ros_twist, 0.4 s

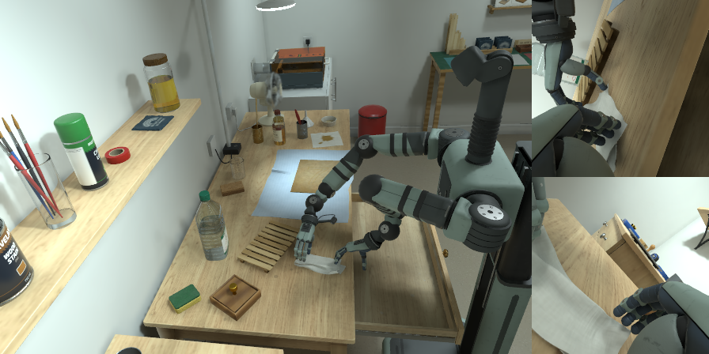R 568 4 805, 8 36 -93, 19 91 37, 53, tips 12 7 104, 18 72 106, 3 72 105, -11 72 103. L 403 14 789, 18 26 -95, -97 19 -13, 81, tips 12 10 103, 18 -89 104, 3 -90 105, -11 -90 103. Base. Camera 385 1050 1858, 23 -81 -54, -97 -21 -10

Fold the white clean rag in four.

right_twist: {linear: {x: -0.001, y: -0.002, z: -0.002}, angular: {x: 0.00, y: 0.00, z: 0.00}}
right_gripper: {position: 0.053}
right_thumb: {thumb_x: 0.000, thumb_y: 0.000, thumb_z: 0.000}
right_index: {index_x: 0.000, index_y: 0.000, index_z: 0.000}
right_middle: {middle_x: 0.000, middle_y: 0.000, middle_z: 0.000}
right_ring: {ring_x: 0.000, ring_y: 0.000, ring_z: 0.000}
left_twist: {linear: {x: -0.002, y: 0.001, z: -0.007}, angular: {x: 0.00, y: 0.00, z: 0.00}}
left_gripper: {position: 0.081}
left_thumb: {thumb_x: 0.000, thumb_y: 0.000, thumb_z: 0.000}
left_index: {index_x: 0.000, index_y: 0.000, index_z: 0.000}
left_middle: {middle_x: 0.000, middle_y: 0.000, middle_z: 0.000}
left_ring: {ring_x: 0.000, ring_y: 0.000, ring_z: 0.000}
cmd_vel: {linear: {x: 0.000, y: 0.000}, angular: {z: 0.000}}
